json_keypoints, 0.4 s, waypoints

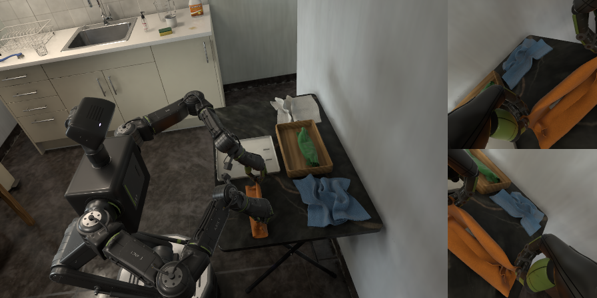R 539 -100 74, 0 0 -100, 98 20 0, 0, tips 15 41 122, 23 54 124, 7 55 123, -10 43 56, -22 41 51. L 539 104 62, 0 1 -100, -99 12 0, 0, tips 16 -43 122, 24 -56 125, 6 -55 124, -10 -43 56, -22 -41 51. Base. Camera 546 -771 1029, -10 74 -66, 99 0 -15
{"right": {"points": [538.7, -99.9, 193.7, 528.9, -102.4, 73.7, 548.5, -98.3, 73.6], "thumb": [15.3, 41.0, 121.8], "index": [23.1, 54.5, 123.7], "middle": [6.5, 54.8, 123.3], "ring": [-9.7, 42.7, 55.8], "little": [-21.9, 41.4, 50.9]}, "left": {"points": [539.1, 103.1, 182.1, 529.0, 104.9, 62.1, 548.8, 102.5, 62.0], "thumb": [15.7, -43.2, 122.1], "index": [23.8, -56.0, 124.6], "middle": [6.0, -55.2, 123.9], "ring": [-10.4, -43.3, 56.1], "little": [-21.8, -41.4, 50.7]}, "base": [0.0, 0.0, 0.000]}

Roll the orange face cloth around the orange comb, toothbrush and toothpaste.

{"right": {"points": [531.3, -99.8, 193.2, 521.4, -102.3, 73.2, 541.0, -98.3, 73.1], "thumb": [15.9, 45.7, 120.0], "index": [23.0, 52.5, 123.0], "middle": [6.3, 53.3, 122.4], "ring": [-9.9, 42.5, 55.9], "little": [-21.6, 41.5, 50.9]}, "left": {"points": [530.8, 103.0, 181.8, 520.7, 104.8, 61.8, 540.5, 102.4, 61.8], "thumb": [16.0, -48.8, 120.0], "index": [22.9, -51.9, 123.2], "middle": [5.8, -52.6, 122.7], "ring": [-10.6, -43.6, 56.0], "little": [-21.3, -41.4, 50.6]}}
